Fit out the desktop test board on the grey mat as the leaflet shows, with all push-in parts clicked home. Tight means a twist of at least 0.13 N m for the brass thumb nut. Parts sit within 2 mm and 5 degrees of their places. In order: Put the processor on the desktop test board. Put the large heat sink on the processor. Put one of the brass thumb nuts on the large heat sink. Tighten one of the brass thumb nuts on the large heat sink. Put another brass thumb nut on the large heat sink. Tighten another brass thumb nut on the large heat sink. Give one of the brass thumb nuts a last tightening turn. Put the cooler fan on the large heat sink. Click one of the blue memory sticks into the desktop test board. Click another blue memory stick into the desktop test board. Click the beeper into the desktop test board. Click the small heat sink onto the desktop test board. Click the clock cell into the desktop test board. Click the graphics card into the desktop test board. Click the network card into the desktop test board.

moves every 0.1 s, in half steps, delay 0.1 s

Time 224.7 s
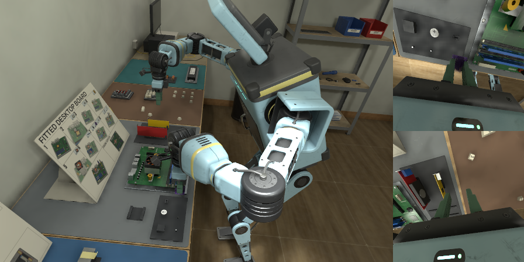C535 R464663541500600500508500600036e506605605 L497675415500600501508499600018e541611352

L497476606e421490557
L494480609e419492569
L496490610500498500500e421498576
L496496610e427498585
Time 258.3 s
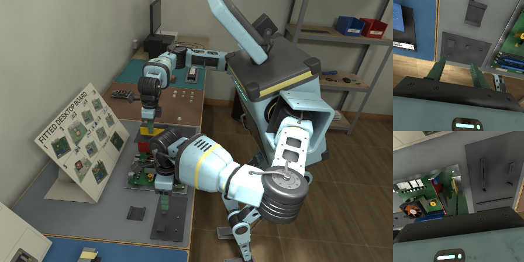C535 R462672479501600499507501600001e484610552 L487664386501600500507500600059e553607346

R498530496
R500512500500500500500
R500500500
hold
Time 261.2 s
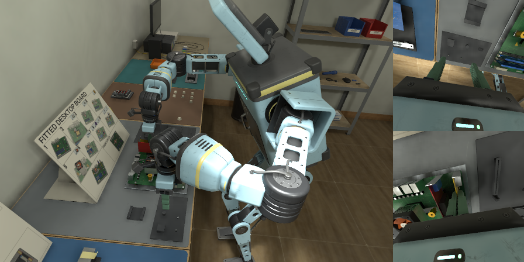C535 R462682478500600501505499600001e484615550 L488664386501600500507500600059e553607346

R501494498
hold
hold
hold
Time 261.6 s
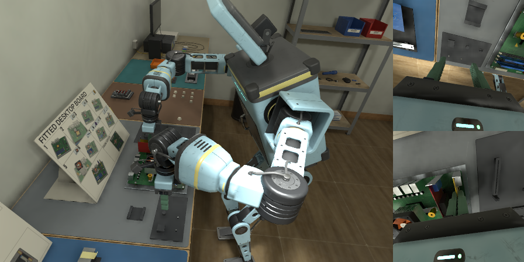C535 R462682478500600501505499600001e483613550 L487664386501600500507500600059e553608346

hold
R501494498498500499512
hold
hold
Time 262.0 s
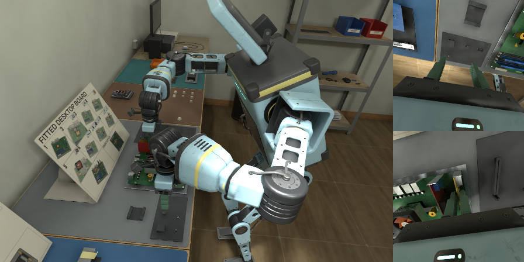C535 R462681478500600500505500600013e483613550 L487664386501600500507500600059e553607346

hold
hold
hold
hold
R500474500
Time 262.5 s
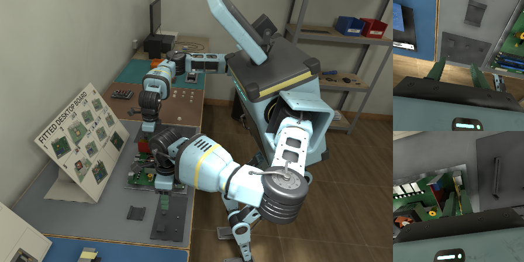C535 R462681478500600500505500600013e484613550 L487664386501600500507500600059e553608346

R502446501500500500503
R507422508
R514412518500500500509
R534422538
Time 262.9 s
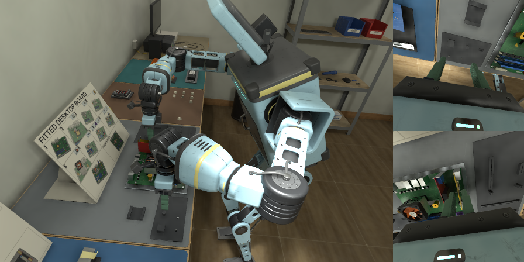C535 R463665480500600499505501600025e484605553 L487664386501600500507500600059e553608346

R555446560501500498511
R564468574
R569482581501500498510
R570496579e527492586
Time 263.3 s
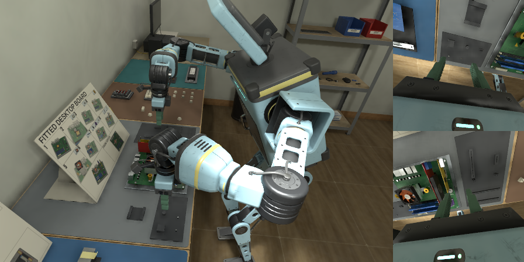C535 R474657493500600500505500600043e487601570 L487664386501600500507500600059e553608346

R570506579500500500511e531498584
R570516579e535506582
R567524574501500498503e536514575
R550526556e530510556
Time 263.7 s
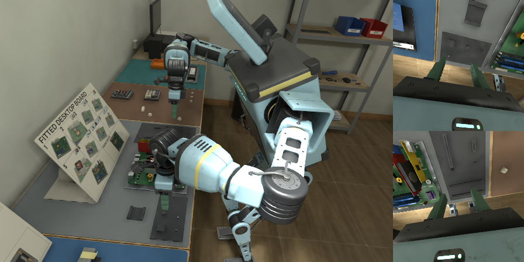C535 R489658510499600499505501600060e494601588 L487664386501600500507500600059e553607346

R530528533e517516531
R515518514e508508516
R505508504e502502504
hold
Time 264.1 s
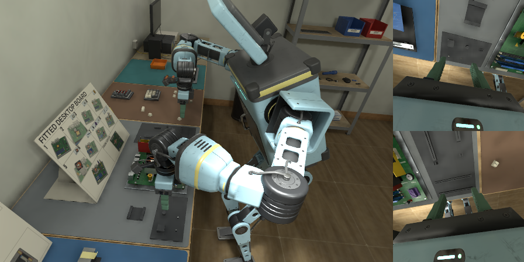C535 R495662516500600500505500600060e497603593 L487664386501600500507500600059e553607346

hold
hold
hold
hold
